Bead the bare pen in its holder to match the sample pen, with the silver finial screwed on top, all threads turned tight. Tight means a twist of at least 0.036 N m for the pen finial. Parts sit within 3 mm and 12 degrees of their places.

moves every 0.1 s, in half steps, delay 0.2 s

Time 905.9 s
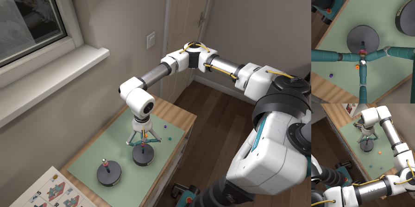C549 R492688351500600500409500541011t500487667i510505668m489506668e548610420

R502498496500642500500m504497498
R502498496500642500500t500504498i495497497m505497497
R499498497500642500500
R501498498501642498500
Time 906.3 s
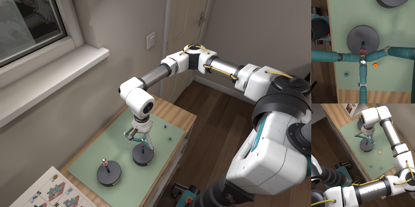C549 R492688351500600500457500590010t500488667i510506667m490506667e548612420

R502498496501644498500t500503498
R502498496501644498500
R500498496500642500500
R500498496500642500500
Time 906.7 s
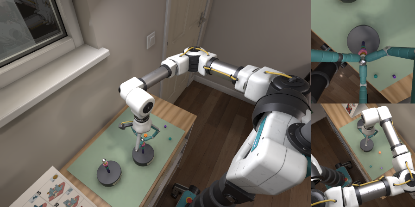C549 R492688351501600499533500594010t500488666i510505667m490506667e549615420

R499498497500642500500
R501498498501644498500
R501498498501644498500i495499498m504496497
R502498496501642498500
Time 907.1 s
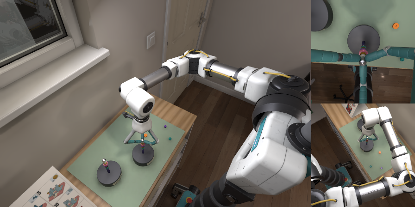C549 R492688351500600499589500545010t500488666i510505667m490506667e549619419

R500498496502642501500
R500498496501642498500
R502498496501644498500
R499498497501644498500
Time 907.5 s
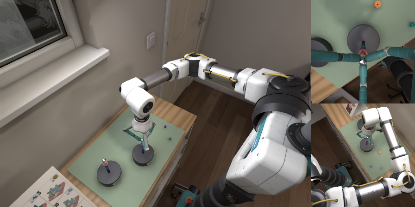C549 R492688351500600499595499469010t500488666i510506667m490506667e550622419

R501498498501644498500
R499498497500642500500
R501498498500642500500
R501498498500642500500
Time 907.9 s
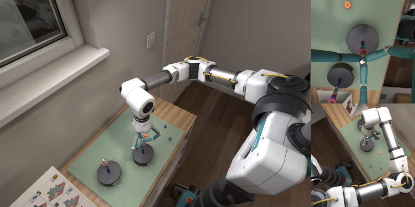C549 R492688351500600499546499411010t500488666i510505667m491506666e551626417

R502498496501636498500
R500498496501600498500i493500497m503494498
R500498496501558498500
hold
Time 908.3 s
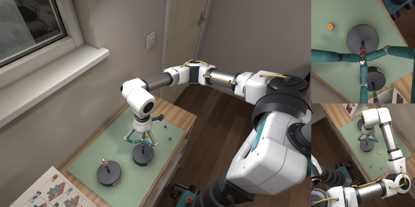C549 R492688351499600499472499404010t500488666i511504667m491507666e552631416

hold
hold
hold
Ri496500499m501495499
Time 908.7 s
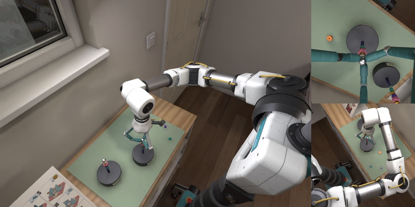C549 R492688351500600499449499414010t500488666i509505667m491507667e552633415

Rt500501500i499500500m501498500
Rt500499500i501500500m500501500
Rt500498500i501500500m499501500
Rt500498500i501501500m498501500
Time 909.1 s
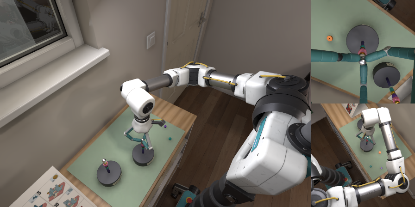C549 R492688351500600499449499414010t500488667i510506667m491506667e552633415

Rt500498500i502501500m497501500
Rt500497500i503502500m496502500
Ri504502500m496502500
Ri503502500m497501500
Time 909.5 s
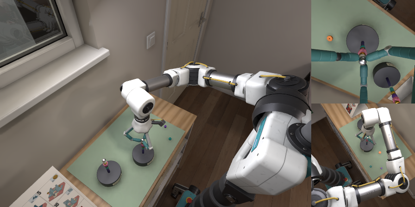C549 R492688351500600499449499414015t500485667i511507667m489508667e552633415

hold
R501496498t500497500i503502500m497501500
R501480498t500491500i507504500m492504500
R501462498t500487503i511506503m489506503
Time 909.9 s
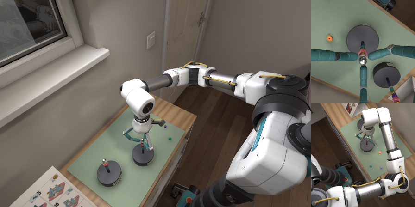C549 R492688351500600499449499414023t500483667i515509667m485510667e552633415

R502442496i509505503e491468509
R504434497501500503500m495502502e492452516
R509436500497494512500t500499501e514444535
R515444505492488523500e542458548
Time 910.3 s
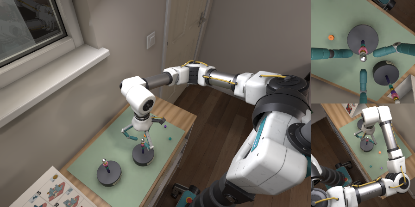C549 R492684351500600499449499414047t500470669i526515670m475515670e551631416

R520454509487480532500e574478563
R525460512485476537500e593502561
R525462512483474541500e606522556
R525462512483474541500
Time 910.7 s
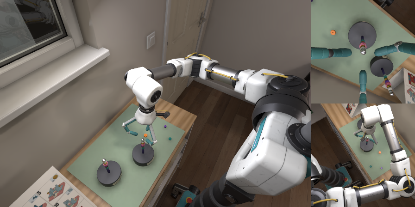C549 R493675352490599496454492412050t500469670i527516670m473515670e555624422

R525464512482472543500
R525464514483474541500
R523466513484474539500
R522470510486478535500
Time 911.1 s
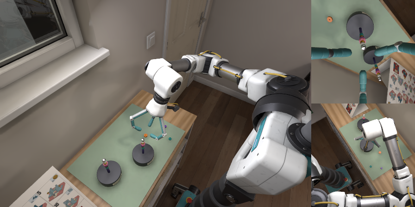C549 R496669354470594484471475408050t500469670i527516670m473515670e571626430

R515478505491484524500
R508488502
hold
hold
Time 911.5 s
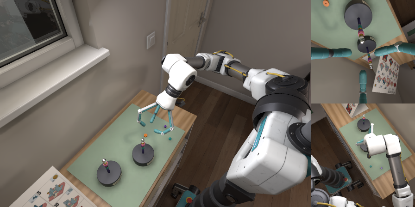C549 R498663355455585472488464408050t500469670i527516670m473515670e589629435

hold
hold
hold
hold
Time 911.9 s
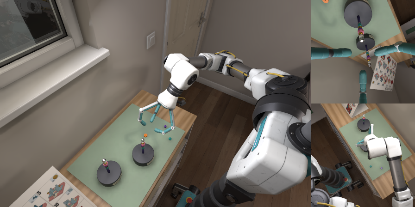C549 R498663355454584471491463408050t500469670i527516670m473515670e591629435

hold
hold
hold
hold
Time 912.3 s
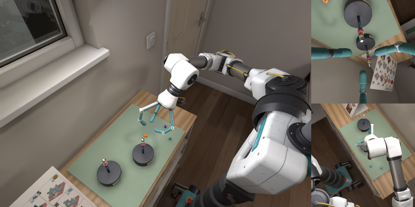C549 R498663355454584471491463408050t500469670i527516670m473515670e591629435

hold
hold
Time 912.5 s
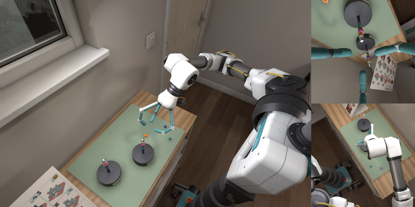C549 R498663355454584471490463408050t500469670i527516670m473515670e591629435

hold
hold
hold
hold
hold
hold
R500498496
done
